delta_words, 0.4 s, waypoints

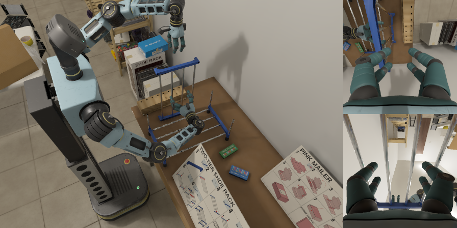R 43 1050 890, -38 -1 92, -92 4 -38, 89, tips 18 -53 131, 19 52 131, -19 53 131, -19 -53 131. L 18 780 997, -1 100 0, -37 0 93, 34, tips 19 25 131, 19 -25 131, -19 -25 131, -19 24 131. Base. Camera 1273, -1 81 59, 100 1 0

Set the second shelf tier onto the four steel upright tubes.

R left 30 down 10 away 74 tipnear 1 cw 1 tipleft 2 open 1t500500500i500500500m500500500r500500500 L right 0 open 1t500500500i500499500m500500500r500501500 B500500500
